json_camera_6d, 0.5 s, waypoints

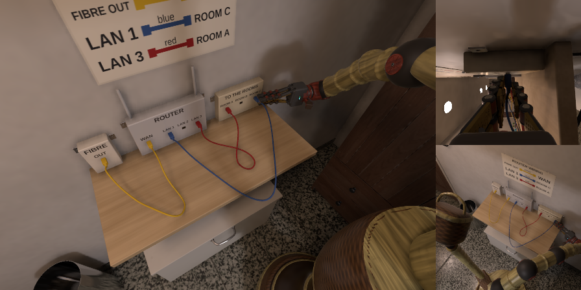R 185 -186 867, -98 19 -11, 3 62 79, 12. Camera 624, -1 -62 -78
{"arm": {"position": [0.185, -0.186, 0.867], "rotation": [-0.218, -0.765, 0.606, 0.026, 0.616, 0.787], "gripper": 0.012}}

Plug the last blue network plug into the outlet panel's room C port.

{"arm": {"position": [0.182, -0.192, 0.871], "rotation": [-0.200, -0.770, 0.606, 0.030, 0.613, 0.789], "gripper": 0.000}}
